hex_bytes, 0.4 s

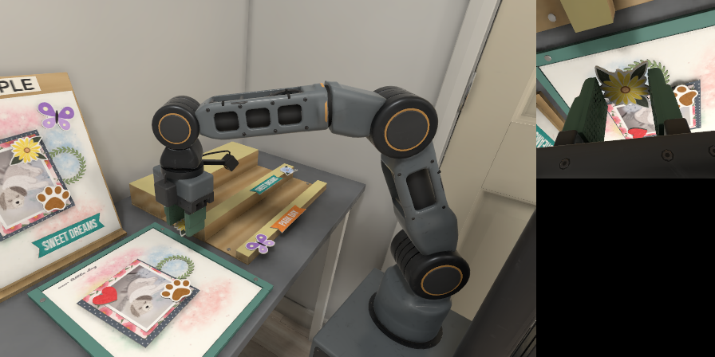R -125 338 470, 0 100 0, 81 0 -58, 41. Base. Camera 416, 4 45 89, 100 -8 0

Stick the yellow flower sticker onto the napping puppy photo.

42C72A90E7FF7F98179B8800800800
